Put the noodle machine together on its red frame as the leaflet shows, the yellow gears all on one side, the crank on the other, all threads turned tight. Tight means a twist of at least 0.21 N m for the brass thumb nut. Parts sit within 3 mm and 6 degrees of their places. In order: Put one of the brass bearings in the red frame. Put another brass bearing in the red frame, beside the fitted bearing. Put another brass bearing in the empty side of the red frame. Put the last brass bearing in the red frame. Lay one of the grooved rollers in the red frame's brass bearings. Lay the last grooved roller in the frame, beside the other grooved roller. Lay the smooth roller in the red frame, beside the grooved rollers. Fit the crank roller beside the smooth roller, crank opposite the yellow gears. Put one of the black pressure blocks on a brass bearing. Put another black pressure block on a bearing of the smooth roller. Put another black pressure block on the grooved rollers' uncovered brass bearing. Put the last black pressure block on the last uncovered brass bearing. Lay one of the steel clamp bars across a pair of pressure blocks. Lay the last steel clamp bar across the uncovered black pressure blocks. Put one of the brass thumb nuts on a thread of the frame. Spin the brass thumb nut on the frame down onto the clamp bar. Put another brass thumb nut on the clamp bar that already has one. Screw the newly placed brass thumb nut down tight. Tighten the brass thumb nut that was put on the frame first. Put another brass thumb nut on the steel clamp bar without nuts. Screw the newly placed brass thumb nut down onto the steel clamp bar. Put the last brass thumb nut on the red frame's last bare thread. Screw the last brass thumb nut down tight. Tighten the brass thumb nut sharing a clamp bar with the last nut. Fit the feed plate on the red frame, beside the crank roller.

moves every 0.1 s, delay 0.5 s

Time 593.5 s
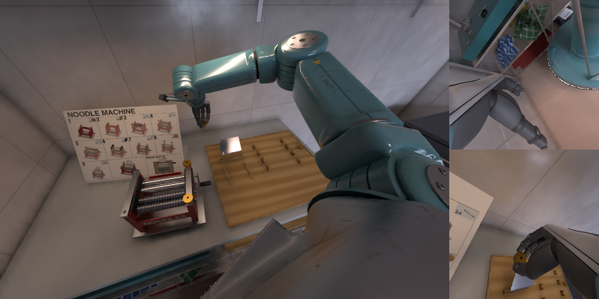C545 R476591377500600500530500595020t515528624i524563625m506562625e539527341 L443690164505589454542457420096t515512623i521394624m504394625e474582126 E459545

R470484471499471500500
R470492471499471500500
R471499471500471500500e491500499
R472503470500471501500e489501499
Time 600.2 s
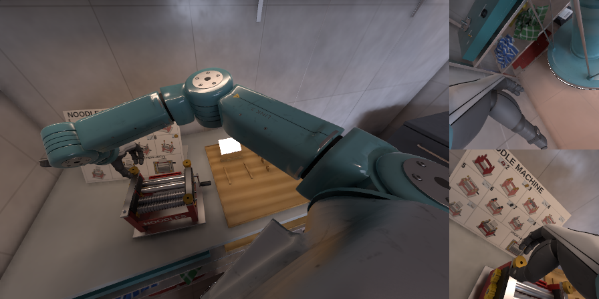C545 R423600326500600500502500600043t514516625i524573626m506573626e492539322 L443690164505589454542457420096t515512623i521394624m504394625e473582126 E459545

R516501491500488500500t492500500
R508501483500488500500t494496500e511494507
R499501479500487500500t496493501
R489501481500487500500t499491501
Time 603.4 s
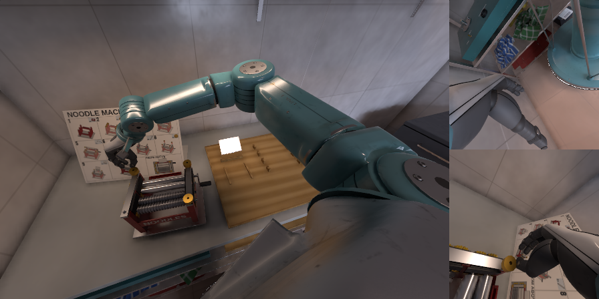C545 R421599327499600501402499521019t512539620i524573626m506573626e515538336 L443690164505589454542456421096t515512623i521394624m504394625e474582125 E459545

R500504509499489500500t522491503
R509504509499489500500t524495501
R516503505499489500500t520498500
R519502496499489500500t516500500
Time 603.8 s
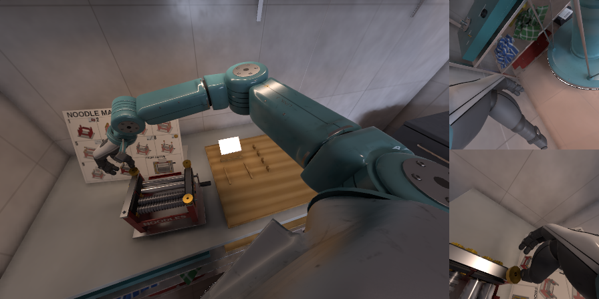C545 R416599322500600501400500503036t496522621i524573626m506573626e511539334 L443690164505589454542456421096t515512623i521394624m504394625e474582125 E459545

R518501487500489500500t511503500
R510500481500488500500t507506500
R502500480500488499500t492508500
R493500482499489499500t489507500
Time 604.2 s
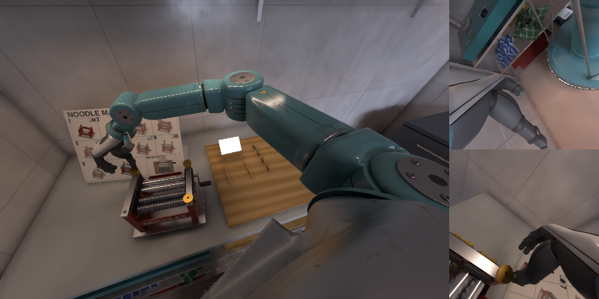C545 R415599325500600501401500485047t513512625i524573626m506573626e510543334 L443690164505589454542456421096t515512623i521394624m504394625e474582125 E459545

R486500487499489500500t489506500
R484500497500488500500t493504500
R485500506501488500500t493504499
R491501515500488501500t491503499
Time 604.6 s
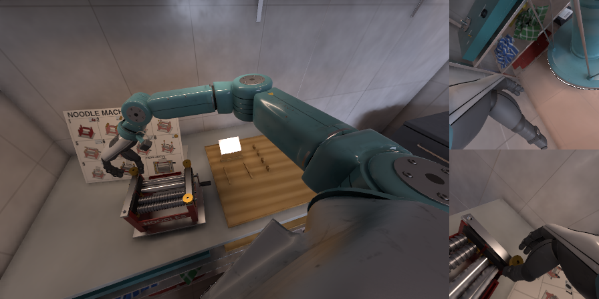C545 R421600322500600500405500468046t529512625i524573626m506573626e515546337 L443690164505589454542457420096t515512623i521394624m504394625e474582126 E459545

R500502519500488500500t490499499
R510502517500489500500t492496500
R518501511500489500500t496494501e509501505
R523500506500493500500t499495501e518498511
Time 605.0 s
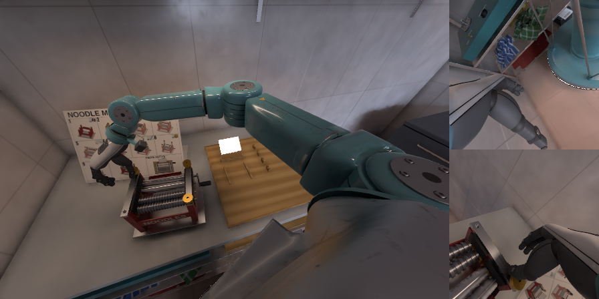C545 R418600316500600499411500455040t521518625i524573626m506573626e508548333 L443690164505589454542457420096t515512623i521394624m504394625e473582126 E459545

R523499503t501496501
R514500502t504499500
R505500501
Rt503501500
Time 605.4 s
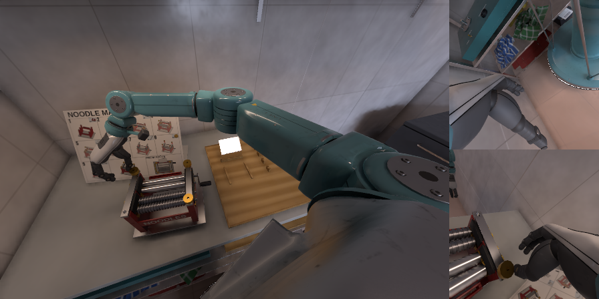C545 R416600322500600500421500438035t512524623i524573626m506573626e504550330 L443690164505589454542457421096t515512623i521394624m504394625e474582126 E459545

hold
hold
hold
R499500500
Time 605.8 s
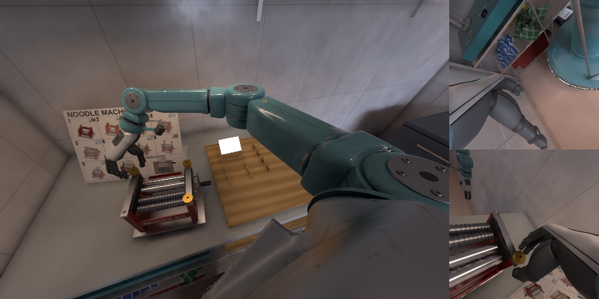C545 R425600323500600500425500433039t512519625i524573626m506573626e511550335 L443690164505589454542457420096t515512623i521394624m504394625e473582125 E459545

R499500501
hold
hold
hold
R495500495
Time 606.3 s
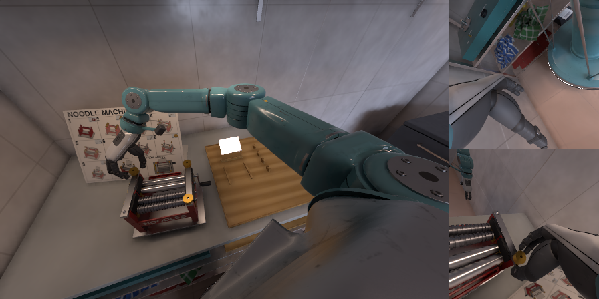C545 R425600323500600500425500433038t514520624i524573626m506573626e511550335 L443690164505589454542457420096t515512623i521394624m504394625e474582125 E459545

R492500490
R495500485500497500500
R500500482500494500500t501501500
R497500480500493500500
R489500482500493500500t503508499
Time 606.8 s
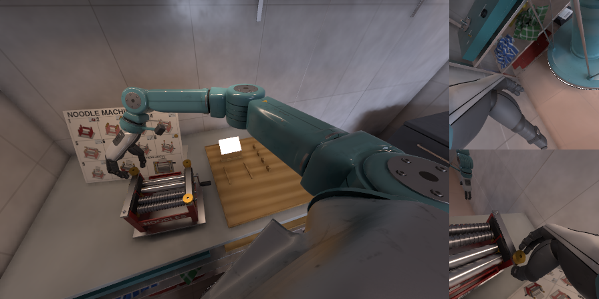C545 R425600324500600500425500434038t514520624i524573626m506573626e511550335 L443690164505589454542457420096t515512623i521394624m504394625e474582125 E459545

R482500490500492500500t501512499
R480499500500492501500t497514499
R485499511500493501500t493513499
R494500519500493500500t491505499
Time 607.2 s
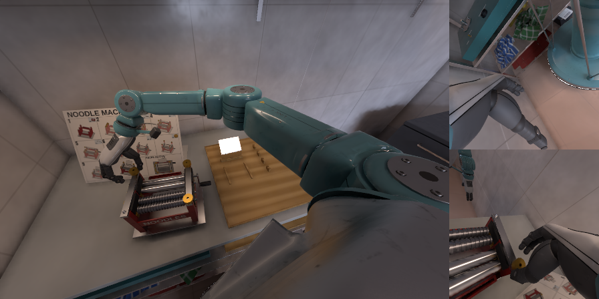C545 R423600319500600500428500431045t513513625i524573626m506573626e508550333 L443690164505589454542456421096t515512623i521394624m504394625e474582125 E459545

R506501517500492500500t493500500
R514500514500493501500t494497500
R520500512500496500500t497494501
R522500510t501491501e521498515
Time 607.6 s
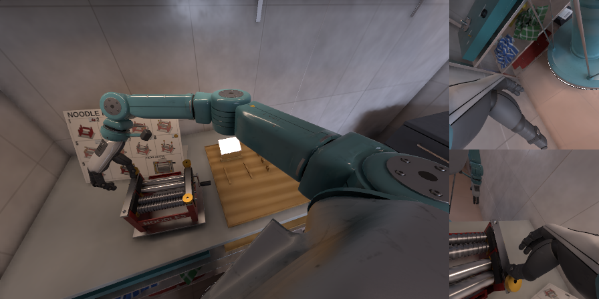C545 R419600314501600500435501424042t525517625i524573626m506573626e500551329 L443690164505589454542457420096t515512623i521394624m504394625e473582126 E459545

R515500505t504491501
Rt504495501
R500500500t503498501
hold
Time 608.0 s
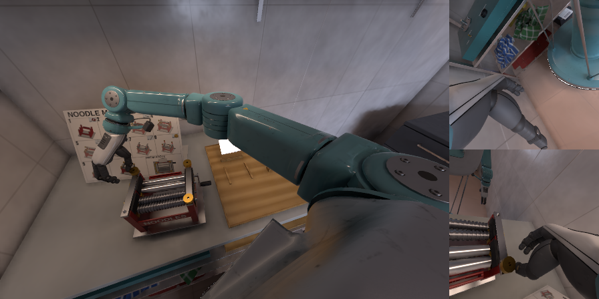C545 R419599321500600500444500417029t511530623i524573626m506573626e498551326 L443690164505589454542457420096t515512623i521394624m504394625e474582126 E459545

Rt501503500i500496500m500496500
Rt501509500i500490500m500490500
Rt500513500i500487500m500487500
Rt500512500i500488500m500488500
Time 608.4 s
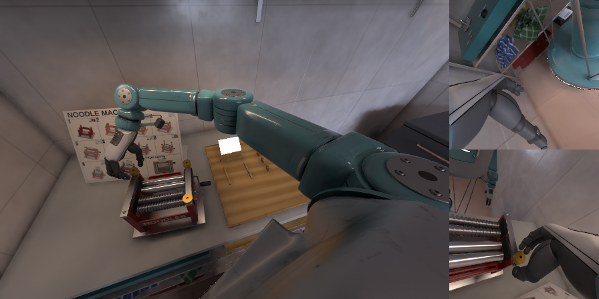C545 R424600323500600500445500416038t513520624i524573626m506573626e503550330 L443690164505589454542457420096t515512623i521394624m504394625e473582126 E459545

Rt500505500i500497499m500498499
Rt501505498i499496498m500497497
Rt502511496i498494497m500495496
Rt502514495i498491497m499492496
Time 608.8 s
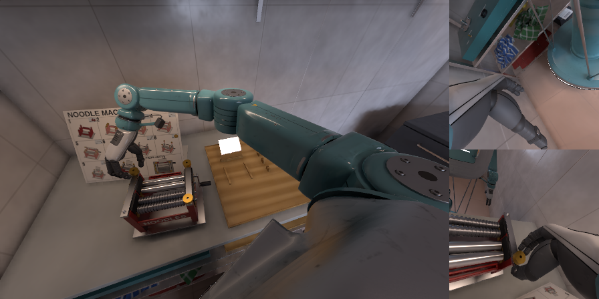C545 R424600323500600500445500416031t515523625i524569626m506569626e503550330 L443690164505589454542457420096t515512623i521394624m504394625e474582126 E459545

R500500500500503500500
R500500501500521500500
R501500501501539500500
R501500500500545501500t501511497i499492498m500495499e536487519
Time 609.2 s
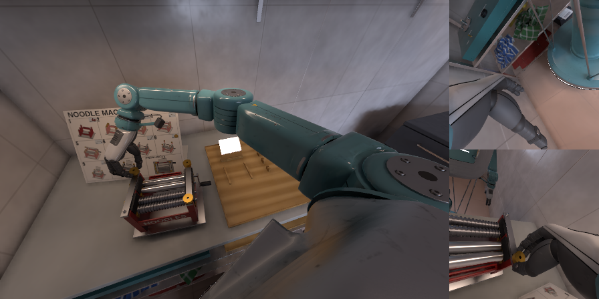C545 R424599323500600500445500416021t515528626i525564626m507564627e503550330 L443690164505589454542457420096t515512623i521394624m504394625e474582126 E459545

R501500500500544501500t501513496i499491497m500494498
R501499500500542501500
R501500499499540500500
R500500499499539500500i498492498e501489500
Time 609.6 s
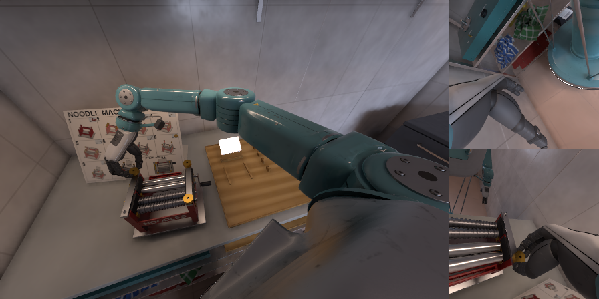C545 R424600323501600500441500420020t515529624i524564626m506563625e507551332 L443690164505589454542457420096t515512623i521394624m504394625e474582126 E459545

R500500499500542500500
R500500499500545500500
R499500499500548500500
R499500499500550500500e470498486
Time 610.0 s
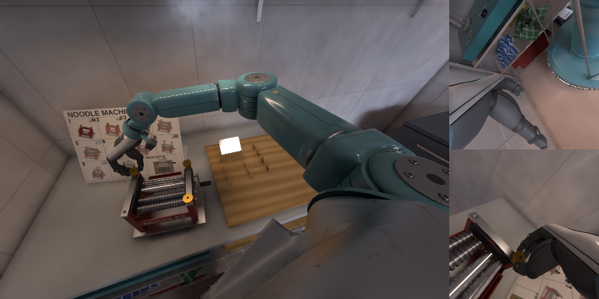C545 R425600323501600501404501471020t515529624i524564625m506563625e518543338 L443690164505589454542457420096t515512623i521394624m504394625e474582126 E459545

R499499499501550500500
R499499499501551500500
R499499500501551500500e459502472
R499499500500550499500
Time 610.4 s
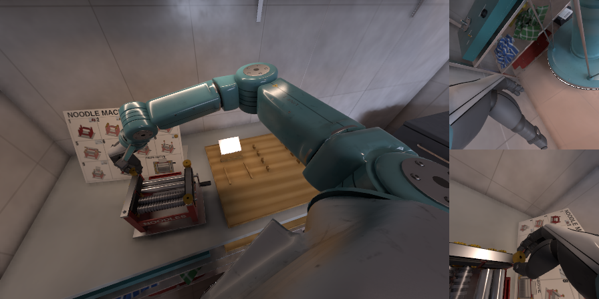C545 R425600323500600499408501539020t514529624i524564626m506563625e516540337 L443690164505589454542457421096t515512623i521394624m504394625e474582126 E459545

R499499499500534499500t506515497i499494498
R499499499500515499500
hold
hold
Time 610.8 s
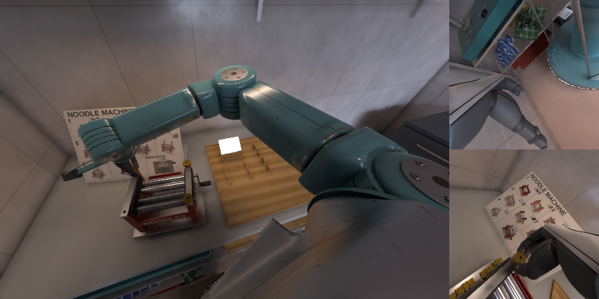C545 R425600323499600500457500591020t513528624i524563625m506563625e502540330 L443690164505589454542457421096t515512623i521394624m504394625e474582126 E459545

hold
hold
hold
hold
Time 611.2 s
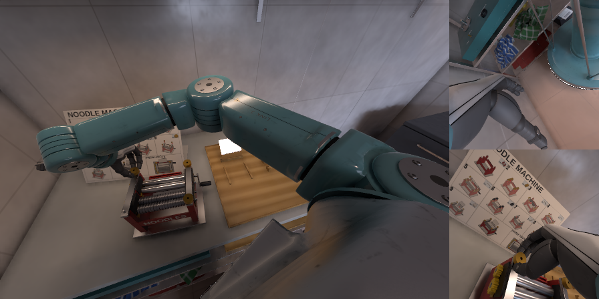C545 R425600323499600500504500600020t513528624i523562625m506563626e492542322 L443690164505589454542456421096t515512623i521394624m504394625e474582126 E459545

hold
Rt503508498i499496499m500495498
Rt500501500i500499500m500499500
Rt500499500i500501500m500501500
Rt500499500i500501500m500501500
Rt500498500i500502500m500502500
Rt500498500i500503500m500502500
Rt501494500i500508500m500507500
Rt501496500m500505499
Rt501497500i500504500
hold
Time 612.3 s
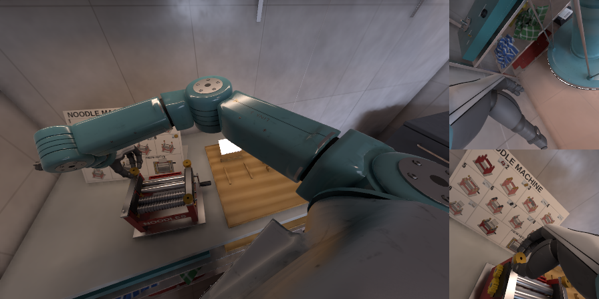C545 R424600323500600500506500600024t513527625i524564626m506566626e491542321 L443690164505589454542457420096t515512623i521394624m504394625e474582126 E459545

R500500500500492500500t501500500
R500500500500472500500
R501501501500455500500e533492527
R502500500500448500500
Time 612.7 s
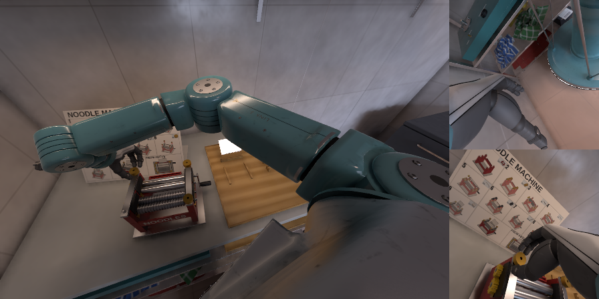C545 R424600323500600500506500600034t514522625i524571626m506571626e491542321 L443690164505589454542457420096t515512623i521394624m504394625e474582126 E459545

R501500500500448500500
R500500500499448500500e539499521
R500500500499449500500
R500499501499452501500e526498511
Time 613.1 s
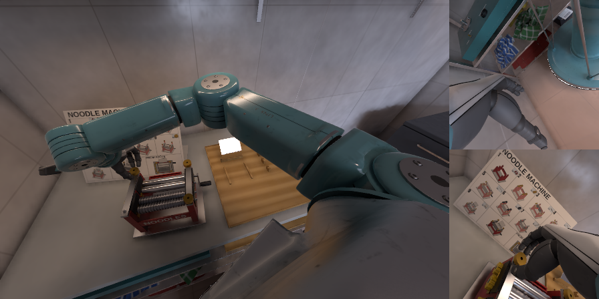C545 R424600323500600500479500598035t515522624i524572626m506572625e495541324 L443690164505589454542457420096t515512623i521394624m504394625e474582126 E459545

R500500501499457501500t500502500i500498500m500499500
R499499502500472501500t500508500i500492500m500493500e508497503
R499499501500489501500t500512500i500487500m500488500
Rt500512500i500488500m500488500
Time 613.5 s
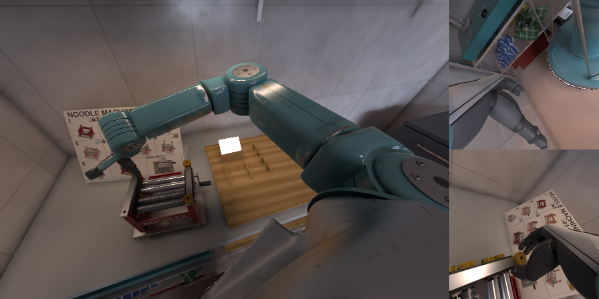C545 R425600323501600500417501555035t515522624i524572626m506572625e511540335 L443690164505589454542457420096t515512623i521394624m504394625e474582126 E459545

Rt500499500i500498500m500495500
Rt501506498i499497498m500499498
Rt501513496i498494497m500497497
Rt502516495i498493497m500496497
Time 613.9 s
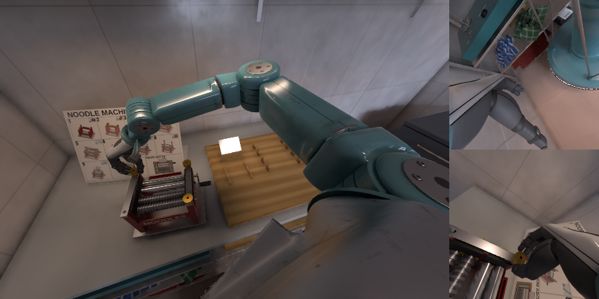C545 R424600323500600501400500507026t515526625i524567626m506568625e518539338 L443690164505589454542457420096t515512623i521394624m504394625e474582125 E459545

R500500500500501500500m500495498
R501501500500515500500i499492498m500494498e499507500
R500500500500534500500i499491498
R500500500500545500500t502515496m500493498
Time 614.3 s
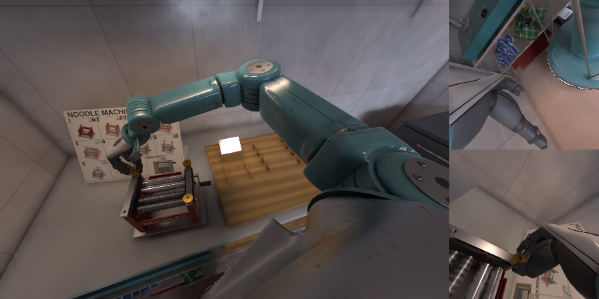C545 R424599323500600500400500507021t515527625i524563626m506563625e518538338 L443690164505589454542457421096t515512623i521394624m504394625e474582126 E459545

R500500500500547500500t504515496m500492497
R499500500500548500500i497491497
R499500500500548500500t506515496
R500500500500547500500e463501477
R500500500500547500500e464497474
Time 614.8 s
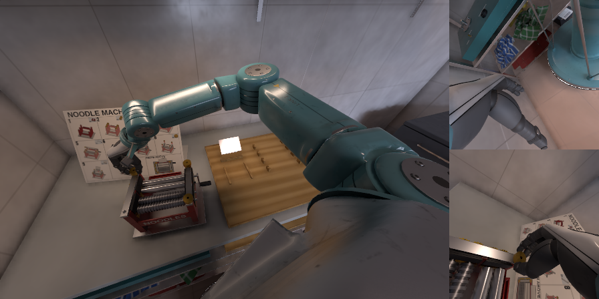C545 R425600323500600500405500530019t513529624i525563626m506564625e517540337 L443690164505589454542457421096t515512623i521394624m504394625e474582126 E459545

R499499499501547500500t510516496
R498499499501546500500
R499499499500532500500t513515496
hold
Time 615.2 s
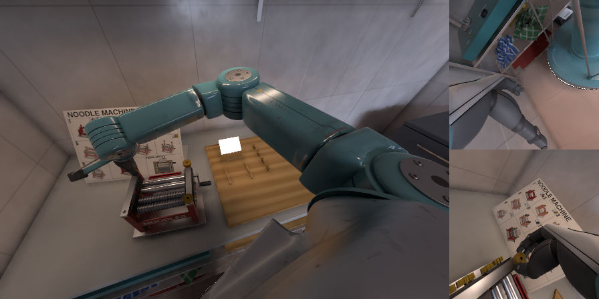C545 R424600323500600500439500580019t511529624i525562626m507564625e505541331 L443690164505589454542457421096t515512623i521394624m504394625e474582126 E459545

R499499499500503500500t514515496m499493497
hold
Rt512513497i498492498m499494498
Rt505505499i499497499m500497499
